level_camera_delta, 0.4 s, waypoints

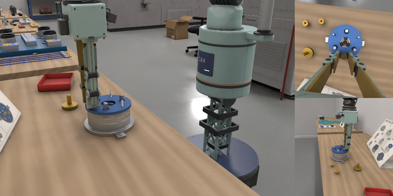R -155 283 722, 0 100 0, 43 0 -90, 33. Camera 1231, 0 37 93, 100 1 0

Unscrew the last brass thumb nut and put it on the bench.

R500501500500539500500
